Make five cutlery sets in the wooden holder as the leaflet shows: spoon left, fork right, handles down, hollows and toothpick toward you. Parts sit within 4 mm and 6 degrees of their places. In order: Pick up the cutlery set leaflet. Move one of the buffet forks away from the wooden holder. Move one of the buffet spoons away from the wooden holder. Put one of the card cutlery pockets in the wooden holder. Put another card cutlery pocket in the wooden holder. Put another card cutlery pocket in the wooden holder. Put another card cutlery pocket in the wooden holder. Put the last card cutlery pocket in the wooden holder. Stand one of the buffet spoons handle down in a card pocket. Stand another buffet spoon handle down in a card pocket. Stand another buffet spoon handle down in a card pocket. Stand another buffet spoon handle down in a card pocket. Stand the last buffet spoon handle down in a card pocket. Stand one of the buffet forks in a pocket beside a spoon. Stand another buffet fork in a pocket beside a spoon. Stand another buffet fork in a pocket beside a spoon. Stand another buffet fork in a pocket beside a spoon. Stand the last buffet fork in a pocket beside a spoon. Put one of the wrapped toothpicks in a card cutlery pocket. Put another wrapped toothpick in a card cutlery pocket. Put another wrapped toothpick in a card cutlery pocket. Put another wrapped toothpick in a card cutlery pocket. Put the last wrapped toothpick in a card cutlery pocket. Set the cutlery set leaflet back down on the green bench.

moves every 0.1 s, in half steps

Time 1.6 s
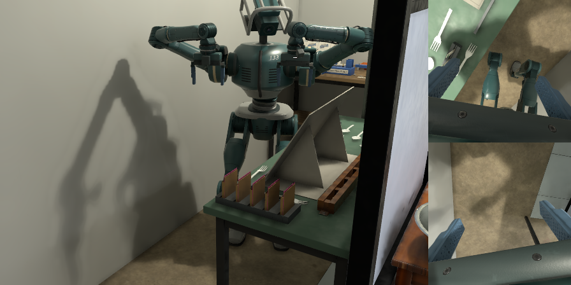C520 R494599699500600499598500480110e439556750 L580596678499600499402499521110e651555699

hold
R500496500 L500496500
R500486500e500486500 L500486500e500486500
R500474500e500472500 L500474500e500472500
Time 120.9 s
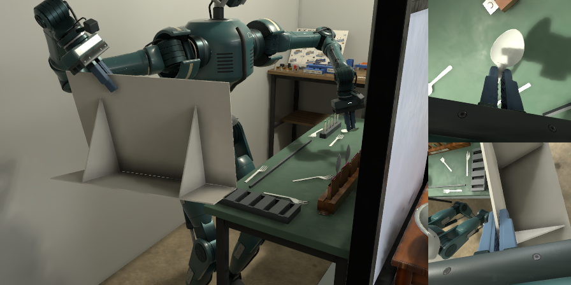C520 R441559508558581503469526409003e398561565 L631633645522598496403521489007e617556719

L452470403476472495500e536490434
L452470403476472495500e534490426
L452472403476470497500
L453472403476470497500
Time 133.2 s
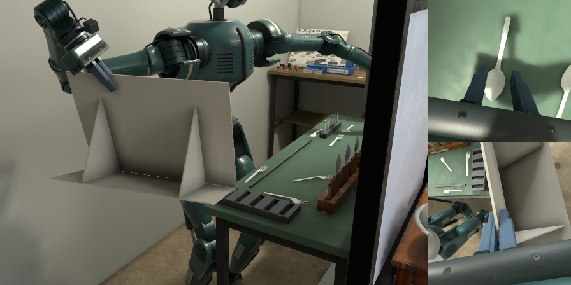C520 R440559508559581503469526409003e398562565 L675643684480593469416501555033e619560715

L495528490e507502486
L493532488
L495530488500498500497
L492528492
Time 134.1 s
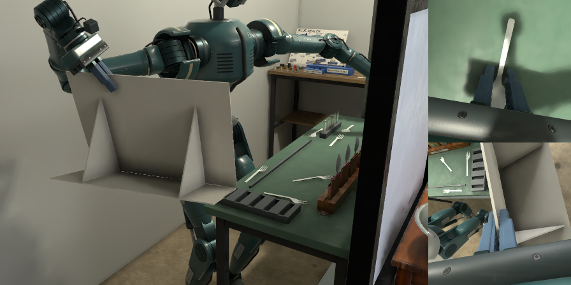C520 R440559508559581503469526409003e398562565 L673652681480593468416501554018e621563711

hold
hold
hold
hold
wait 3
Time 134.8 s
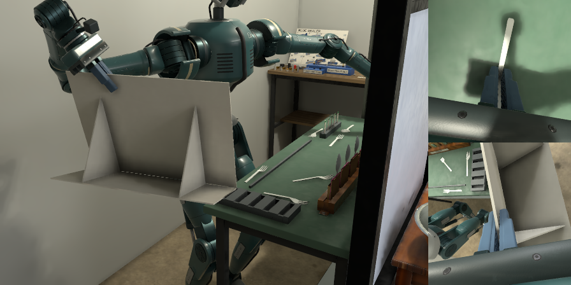C520 R440559508558581503469526409003e398562565 L673652681480593468416501554006e621563711

L498482500500504496500
L498468498502506492500
L492470492505512484500
L487478483505518478500
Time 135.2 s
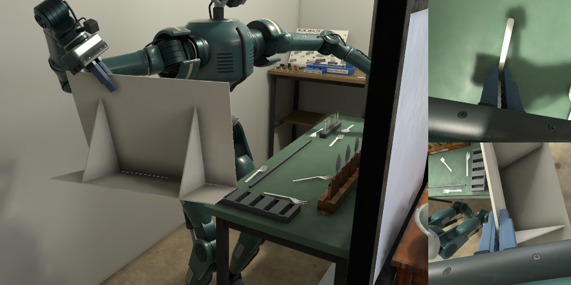C520 R440559508558581503469526409003e398562565 L672647680485594471419505558006e618559717

L483482475505522474500
L480480469506524472500
L474478462506524470500
L470478458504522470500
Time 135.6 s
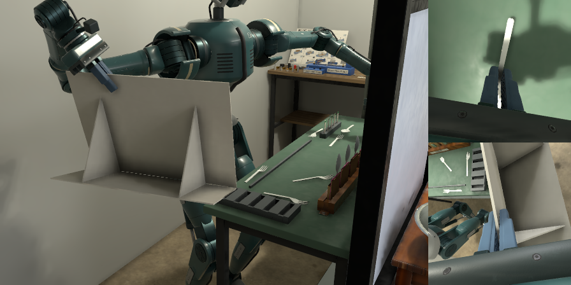C520 R440559508558581503469526409003e398562565 L667643673500597477432518572006e612556726

L467476452504522472500
L465474448506522472500
L461472444506522470500
L459472440506524470500
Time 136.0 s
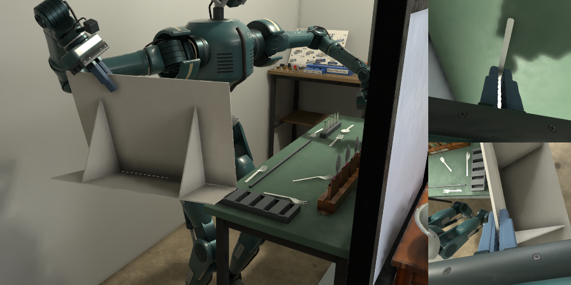C520 R441559508558581503469526409003e398562565 L659637662518596479450528582006e609556730

L458472437506524472500
L456474435506522472500
L456472433506522472500
L456470431506524470500
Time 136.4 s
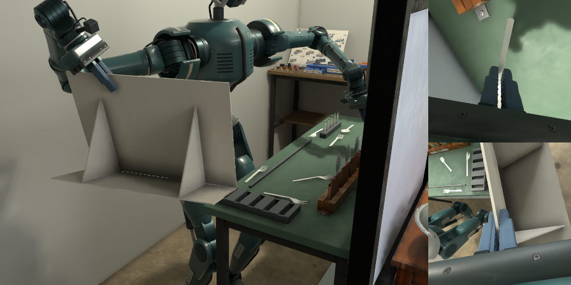C520 R440559508558581503469526409003e398562565 L650631648535591478472532590006e611556728

L456472431508522470500
L456472429508522472500
L458472429506524472500e539498442
L458474433506524470500
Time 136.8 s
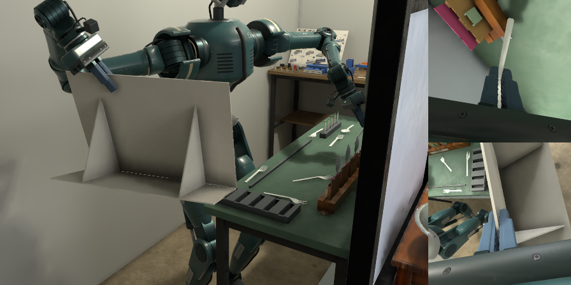C520 R441559508558581503469526409003e398562565 L640625633550583476495531595006e618556718

L460472434506522470500
L462476436506522472500
L466476438506522472500
L467478440506522470500
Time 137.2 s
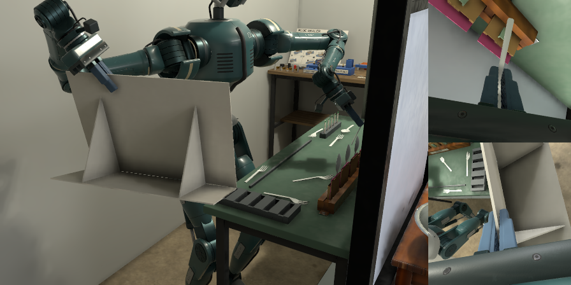C520 R440559508558581503469526409003e398562565 L632619619563572470517526595006e625557702

L473480444506522470500e519502421
L475482448506524470500
L481482455506524472500
L484486459508522472500
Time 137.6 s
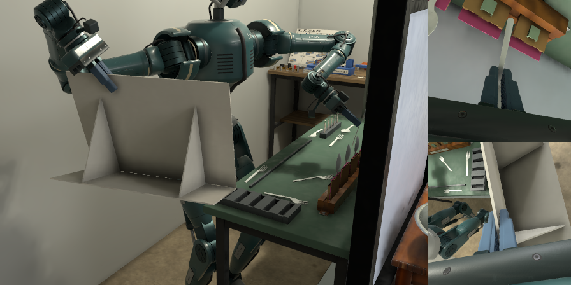C520 R440559508558581503469526409003e398562564 L626614608571558461538515591006e628558687

L492490465506522472500
L496492472505520474500
L501494478505516478500
L505496484503512484500
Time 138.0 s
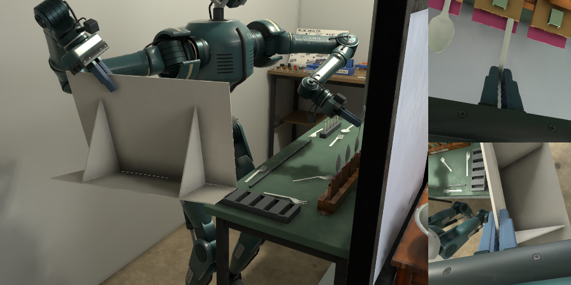C520 R440559508558581503469526409003e398562565 L625613601575546453552502585006e628558680

L504498492500508492500
L502500498
hold
hold
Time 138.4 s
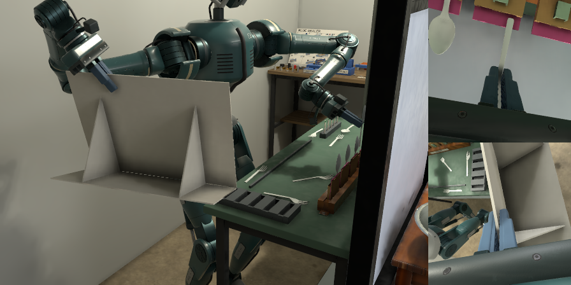C520 R440559508559581503469526409003e398562565 L626612600575543450555500583006e628558680

L506504496
L514506493
L514510493
L512512495502500500500
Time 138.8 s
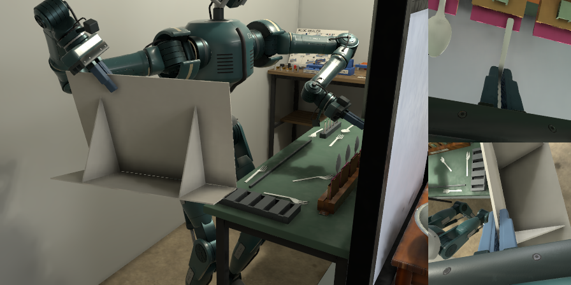C520 R440559508559581503469526409003e398562565 L628614599575543450555500584006e628559680

L506518496
L500526500
L498538502
L498548502e499520486
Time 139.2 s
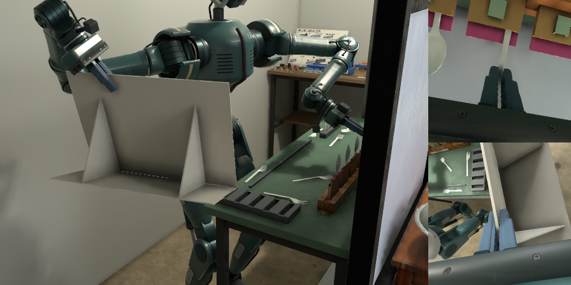C520 R440559508559581503469526409003e398562565 L628621599575544451555499584006e628562678

L498552500e499520484
L498550500e497524484
L498542502e497522488
L498530502e497516490
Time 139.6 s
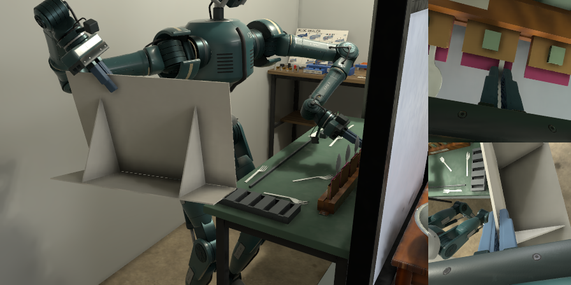C520 R440559508558581503469526409003e398562565 L628631599575544451555499584006e627567675

L500516502
L500506500
hold
hold
L500500500500500500510
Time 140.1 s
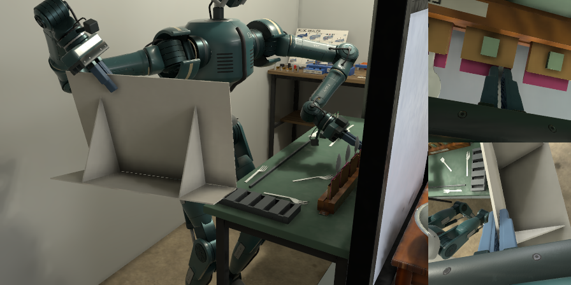C520 R440559508558581503469526409003e398562565 L628632599575544451555499584006e627568674

L500500500500500500507
hold
hold
hold
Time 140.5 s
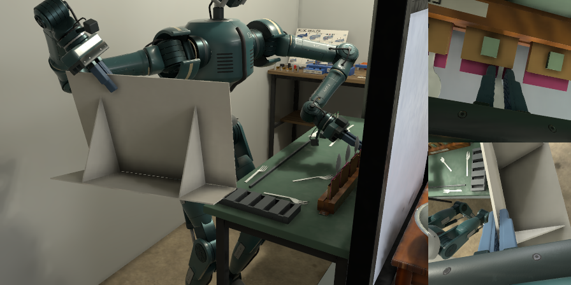C520 R440559508558581503469526409003e398562565 L628632599575544451555499584013e627568674

L492494508
L477484517
L475482525498492504500
L482488531497482510500
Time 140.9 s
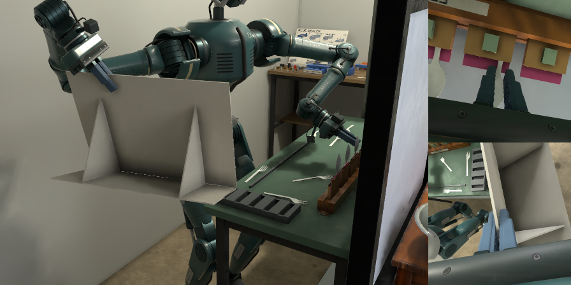C520 R440559508559581503469526409003e398562565 L624629602576544452553501585013e627568675

L492494538497474514500
L499496548497468516500
L505498558497466518500
L510500569495468518500
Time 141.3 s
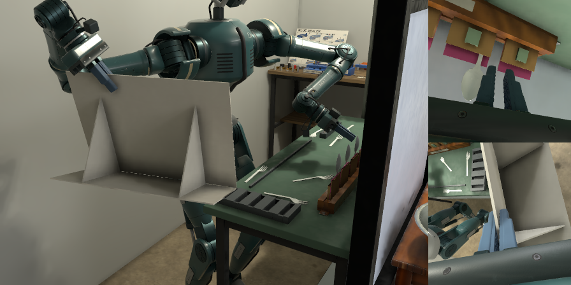C520 R440559508559581503469526409003e398562565 L624629612579553468533508594013e627569679

L514502577495468518500
L517504583497468518534e496484564
L521504589497468516500e492480572
L523506595497468516500
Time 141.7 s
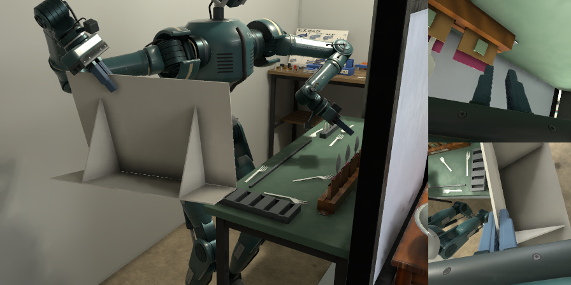C520 R440559508559581503469526409003e398562565 L627629630577562485508514599024e626566693

L524508600497466518500
L528508604497466518500
L528508604497468518500
L530510604497468516500
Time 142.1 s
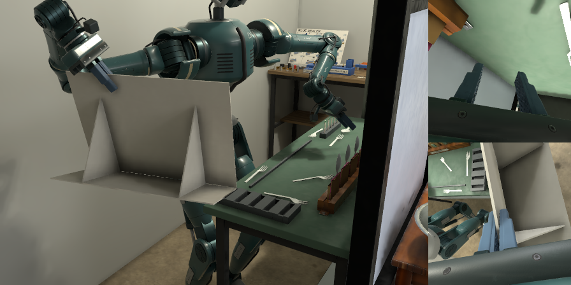C520 R440559508558581503469526409003e398562565 L633631652569572501482516597047e619561715

L530512602497468516500
L530514602497468518500
L530514600497468518500
L529514596497468516500
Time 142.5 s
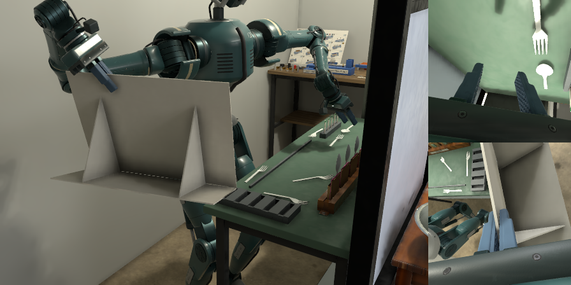C520 R440559508559581503469526409003e398562565 L640634674557581515457514589047e607556733

L527514590497468516500e455488544
L527516584497468518500e462494534
L526518576497468518500e475498523
L522518567497468516500e485500513
